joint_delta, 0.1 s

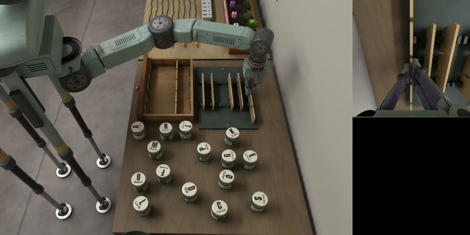R joints -19 98 91 52 83 94 70, 895 -83 45, 0 0 -100, -98 22 0, 4. Torso joints 563. Base. Camera 481 -780 930, 8 57 -82, 98 -19 -3

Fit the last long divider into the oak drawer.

R502510496494495510503496 B500500500
